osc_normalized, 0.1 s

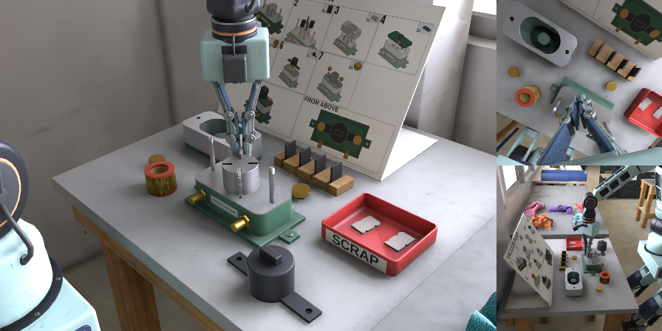R 440 33 96, 0 0 -100, 71 -70 0, 3. Camera -55 -538 513, 57 64 -51, 73 -68 -5

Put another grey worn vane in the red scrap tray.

[0.001, -0.005, 0.093, 0.000, 0.000, 0.000, 1.00]
